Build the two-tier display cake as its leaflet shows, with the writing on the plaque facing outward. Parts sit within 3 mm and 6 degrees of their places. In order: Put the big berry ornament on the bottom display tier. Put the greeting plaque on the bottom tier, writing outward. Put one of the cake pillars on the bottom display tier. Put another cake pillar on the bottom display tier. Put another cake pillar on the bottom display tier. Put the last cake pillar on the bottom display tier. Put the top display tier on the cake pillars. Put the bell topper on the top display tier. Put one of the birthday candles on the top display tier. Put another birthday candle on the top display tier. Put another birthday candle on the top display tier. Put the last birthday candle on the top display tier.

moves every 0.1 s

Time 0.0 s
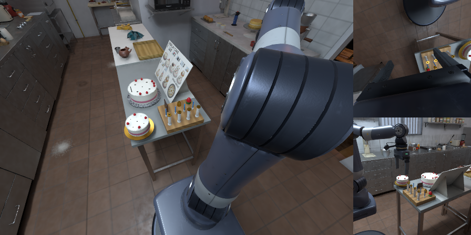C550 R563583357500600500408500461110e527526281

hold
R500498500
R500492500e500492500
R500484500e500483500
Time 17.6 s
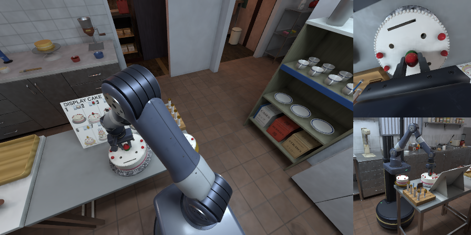C550 R431671342500600500408500461032e477548310

hold
hold
hold
hold
hold
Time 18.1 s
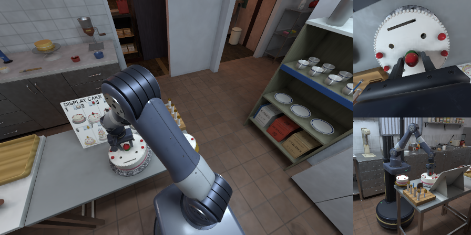C550 R431671343500600500408500460048e476548310

R501485499
R502470500500499500480
R506461505500490500500
R512462512500480500500
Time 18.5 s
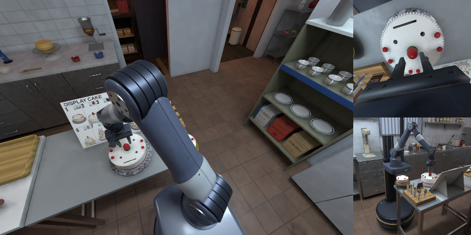C550 R432661344500600500411500454036e482543307

R522477522500473500500
R530494531500469500500
R533503535500467500500
R533504535500466499500
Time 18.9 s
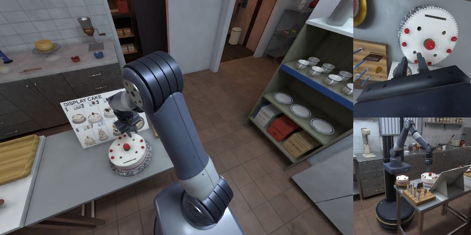C550 R443655356499600500440499420028e489541311

R534504535500466499500
R533504534501467500500
R532505534501467500500
R532504534501467500500
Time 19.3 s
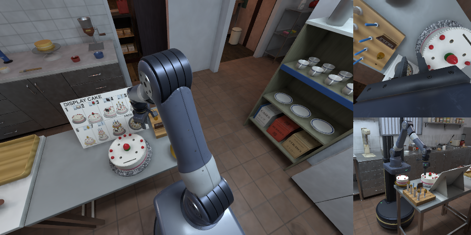C550 R456658371500600500486500401028e494543319

R532504534500469499500
R530506530500473499500
R522510523501477500500
R515514515501481500500
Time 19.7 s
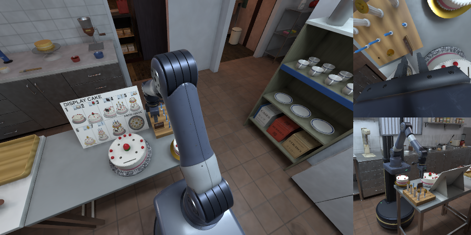C550 R468661385500600499528499404028e498547328

R508515508501488500500
R504513503501495500500
R502509500
R501504500
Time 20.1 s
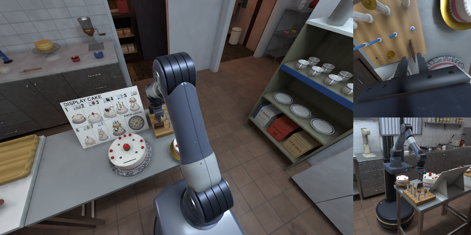C550 R471667387500600500539500408028e498550331

R500501499
hold
hold
hold
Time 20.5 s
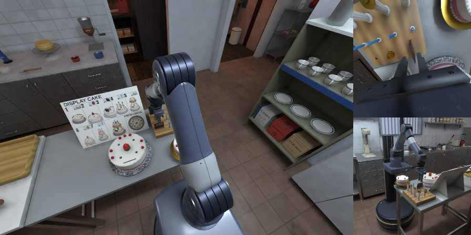C550 R470667387500600500539500408028e498550331

R500512499
R499524498
R499525498
R500520499500500500472
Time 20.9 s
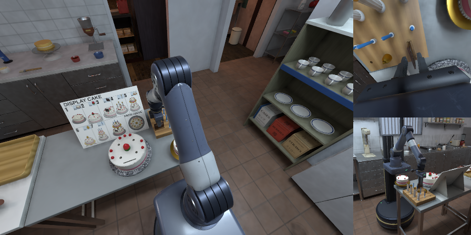C550 R470676387500600500539500408028e496554335

R501511499
R500504499
hold
hold
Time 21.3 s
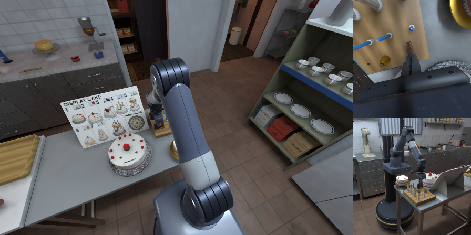C550 R470679387500600500539500408003e495556336

hold
hold
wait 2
R501485499
R500470498
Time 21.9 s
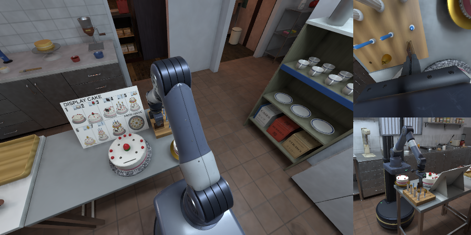C550 R470674386500600500539500408003e495554335

R496460489499500501500
R491458479497500502500
R484468467497500502500
R478480457497499501500
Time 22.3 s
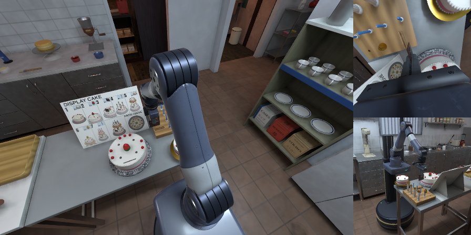C550 R464659375498600497539498408003e498545324

R476488452497499501500
R476491452497500502500
R476492451497500502500
R475493451496499502500
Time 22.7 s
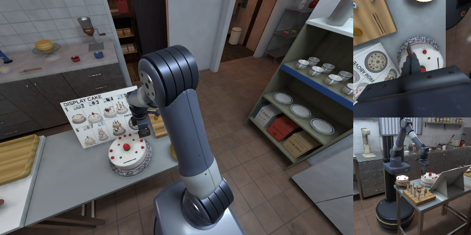C550 R454655354496600493540495408003e496539312

R476493453497499502500
R476492453497500502500
R478492456497500502500
R480495460497500502500
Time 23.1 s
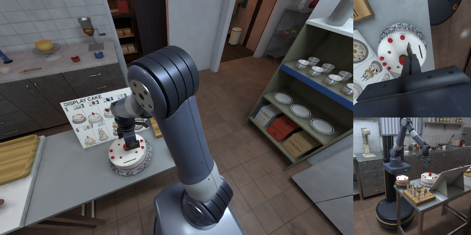C550 R444652334494599489540492409003e495535302

R485502469498500502500
R488509477
R494513486499500501500
R498512495499500501500
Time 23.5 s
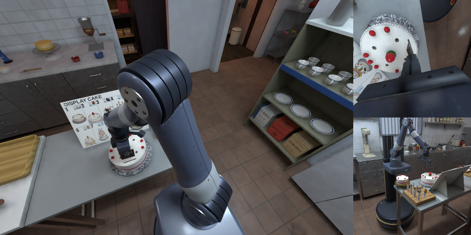C550 R439656325492599488540492409003e492536300

R500508499
R501504500
R501501500
hold
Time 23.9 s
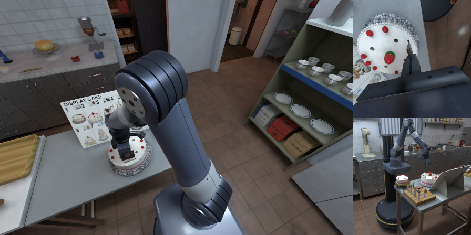C550 R439658325492599487540491409003e490537301

R501500500
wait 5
R501499501
hold
hold
R501500500
hold
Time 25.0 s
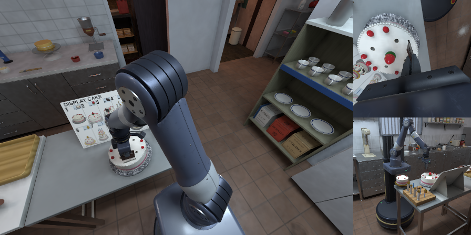C550 R439658326492599487540491409003e490537301

R501500499
R500505498
R500510497500499500500
R500510498
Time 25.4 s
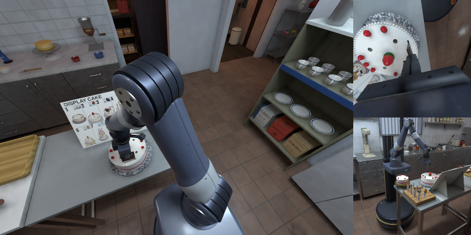C550 R439661325493599487541491409003e489538302

R501508499
R501507500
R501507500
R501504500
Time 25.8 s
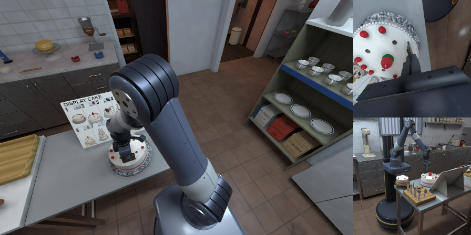C550 R439664325493599487541491409003e486539303

R501503501
R502504502
R502505502
R502506501503500502500
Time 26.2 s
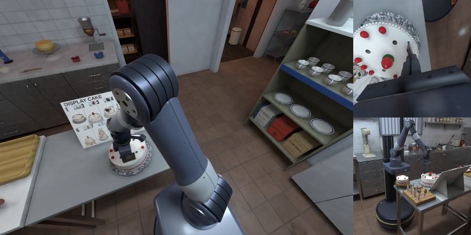C550 R439664325493599487541491409003e486539304

R503508500505500502500
R502511499507500500500
R501514498508500497500
R499510497506500494500
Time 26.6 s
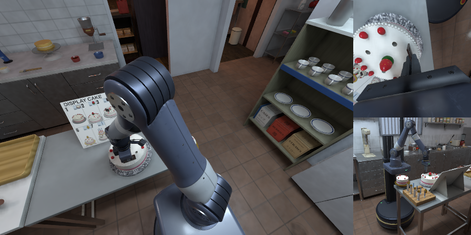C550 R439668324495600497540500409003e485540301

R499508498504500493500
R500509499
R501508499
R501505500
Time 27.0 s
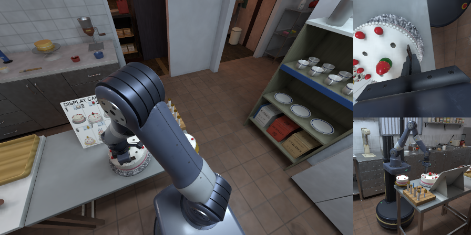C550 R438672324499600500540500408003e480542301

R501503500
hold
hold
R501500499500500500517
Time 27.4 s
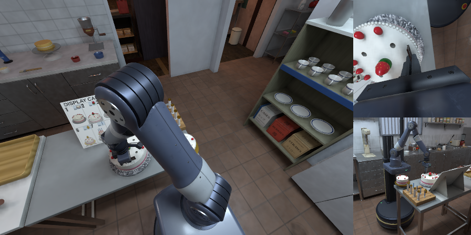C550 R438672324500600500540500409003e479543302

hold
R501500500
hold
hold
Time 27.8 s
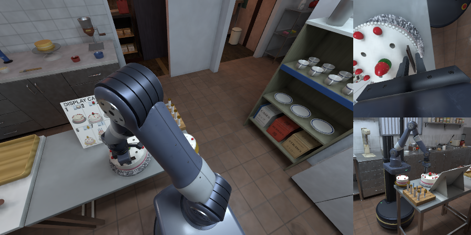C550 R438673324500600500540500409020e479543302

hold
R501485500
R502472501500502500524
R507466506500508500500
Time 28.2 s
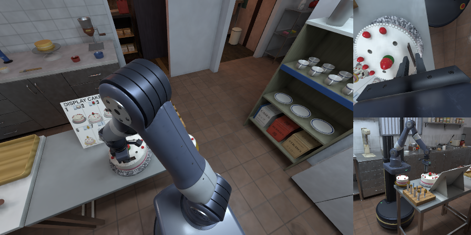C550 R439665325500600500538500407024e483540300

R514469513500514500500
R522479522500517500500
R528490529500518500500
R530496532500518500500
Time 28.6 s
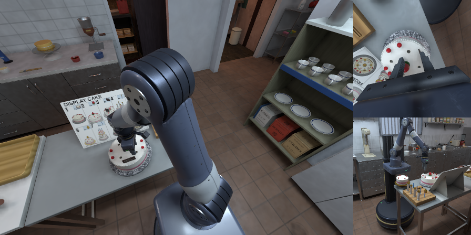C550 R448657335500600500513500401044e493535300

R529498531500518500500
R528498529500518500500
R528498528500518499500
R527498528500518499500
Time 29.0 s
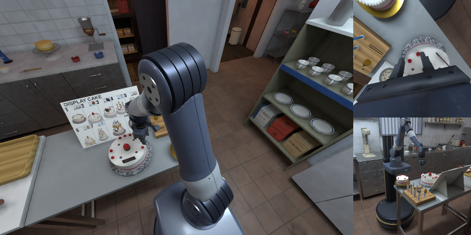C550 R460656348500600499485499401044e498535305

R526498528501517500500
R526498527501518500500
R526498527500518500500
R526498527500518499500
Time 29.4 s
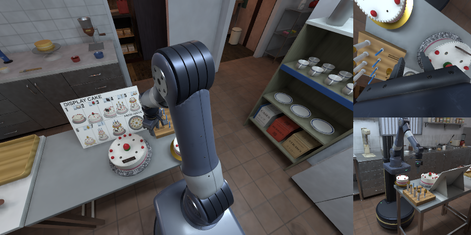C550 R471656361499600499458499409044e503536310

R526498528500518499500
R526498527500517500500
R527497527501518500500
R528497529501518500500
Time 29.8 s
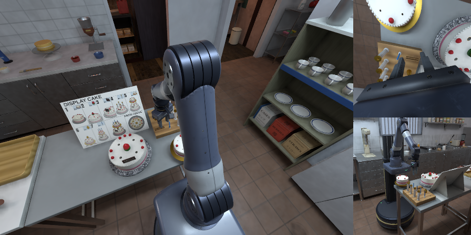C550 R482655373500600500435500424044e507537316

R528498529500518500500
R528498529500518500500
R528498530500517499500
R527499528500515499500
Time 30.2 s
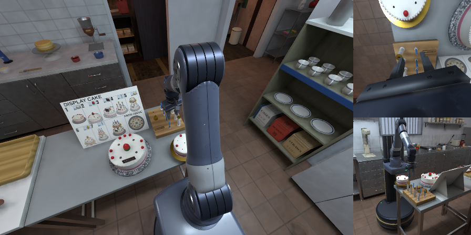C550 R494654387500600499417500444044e511541323

R525501526501514500500
R519506519501513500500
R512511512500510500500
R506513506500506500500
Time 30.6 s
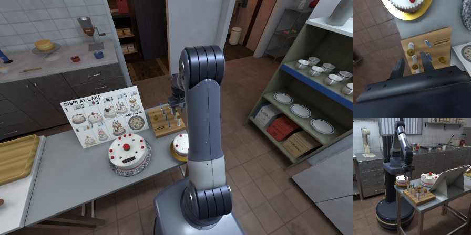C550 R501658395500600499409499459044e514545330

R502511502
R501508500
R501504499
R501501499
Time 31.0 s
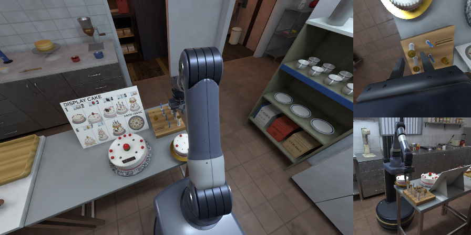C550 R502661395500600500409500459044e514546332

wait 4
R500500499
hold
R500499498
R500499499
hold
R500501499
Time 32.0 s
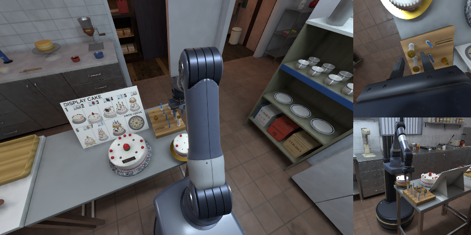C550 R501661395500600500409500459044e514546332

R501510499
R502519499
R502525500500501500500
R501524500
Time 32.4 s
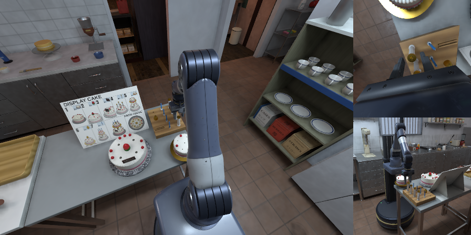C550 R502668395500600500408500460044e513549336

R501521499
R500514499501500500460
R500508499501500500460
R500503499500500500460
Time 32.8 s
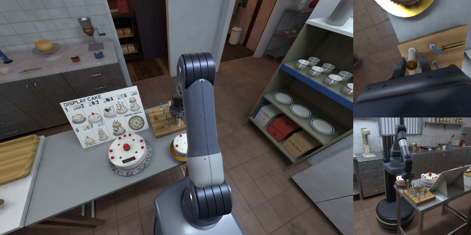C550 R502675395500600500408500460032e512553339

hold
hold
hold
hold
hold
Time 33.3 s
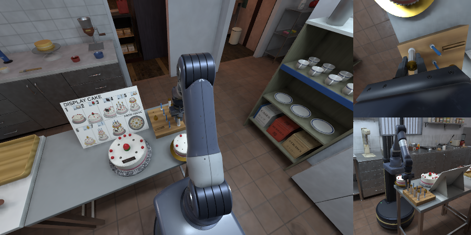C550 R502676395500600500408500460023e512553340

R501486500
R500471499
R497461494
R491459487
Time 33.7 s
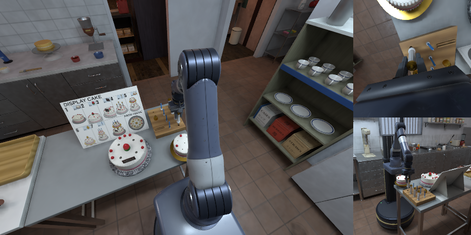C550 R501663393500600500408500460023e513548334

R482467476
R473480466
R469488461
R469489460
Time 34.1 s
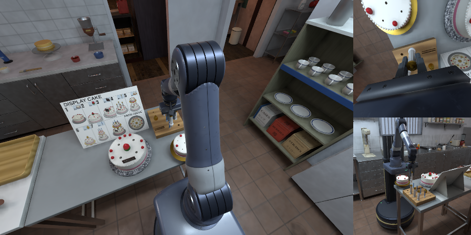C550 R489654378500600500408500460023e510539320

R469490461
R468490462
R465489463
R464489464
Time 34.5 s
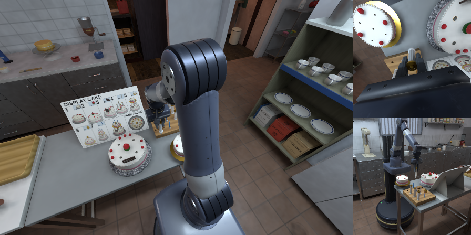C550 R474650362500600500408501460023e507534309

R462490465
R463490468
R461489470
R459489471
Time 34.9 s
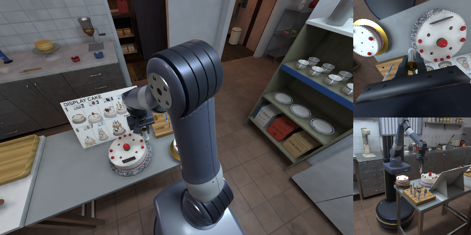C550 R457645347501600500408501460023e503532301

R458490473
R457490475
R458490476
R458491477
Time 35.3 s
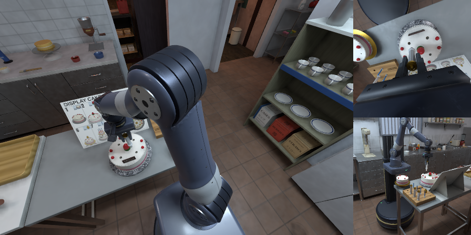C550 R439641336501600500408501460023e497533297

R461497478
R466504481
R477513487
R487520493
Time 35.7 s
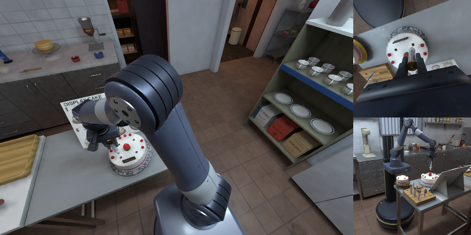C550 R426645329501600500408501460023e488536296

R496518497
R500513499
R501507500
R501503500
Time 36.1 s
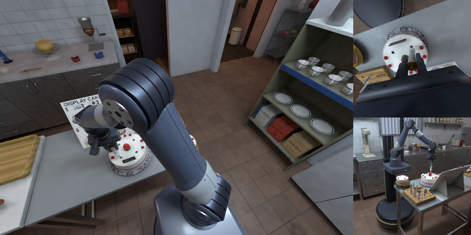C550 R425650328500600500408500460023e485539297

R501501500
hold
R501500500
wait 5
R502499501
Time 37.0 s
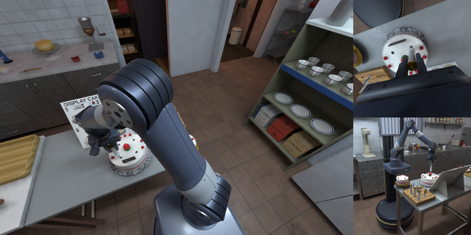C550 R425650328500600500408500460023e484539298

hold
hold
hold
R502506501
R503512502
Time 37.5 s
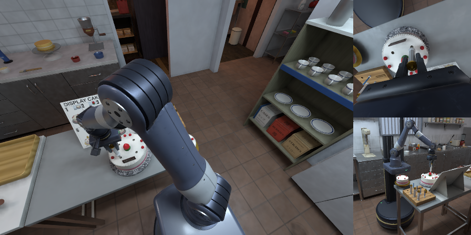C550 R425652329500600500408500460023e484539298

R502512502
R501510500
R501512500
R501514500
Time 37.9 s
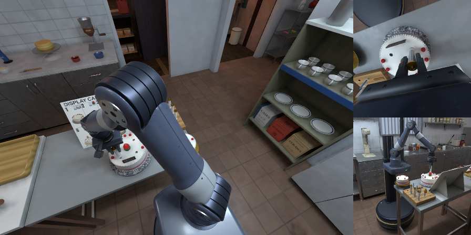C550 R425658329500600500408500460023e481541300

R502514500
R502512500
R502507500
hold
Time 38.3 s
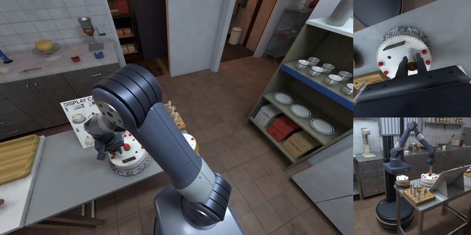C550 R426662329500600500408500460023e479543301

hold
R501500500500500500514
hold
hold
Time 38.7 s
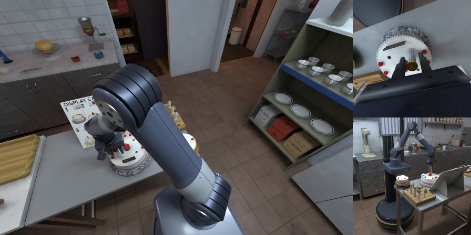C550 R426662329500600500408500460037e479543301

hold
hold
hold
R501485500
R502470500500500500508
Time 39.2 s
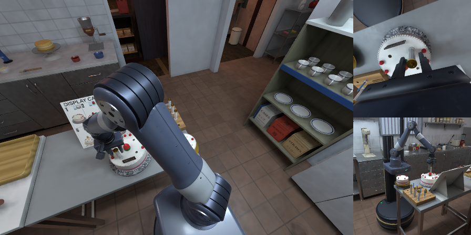C550 R426658329500600500408500460038e480542300

R504458502
R508457507
R519471519
R530488532
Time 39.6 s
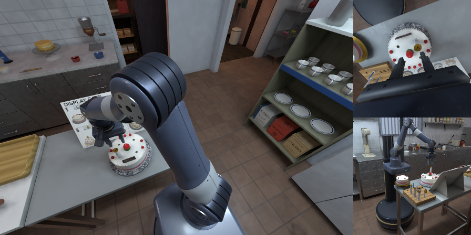C550 R431644335500600500408500460045e489536298

R535499537
R536504538
R536505538
R536505538
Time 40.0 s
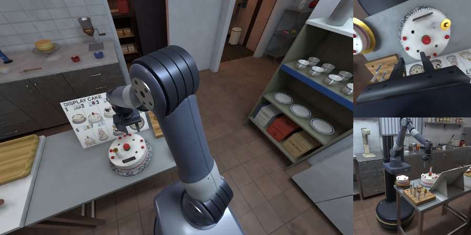C550 R446645352500600499408499460045e495536304

R537505539
R536505539
R536505539
R536505538
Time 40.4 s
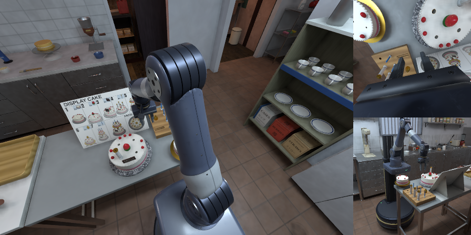C550 R461648370499600499408499460045e499538312

R536505538
R536505538
R536505538
R535504537
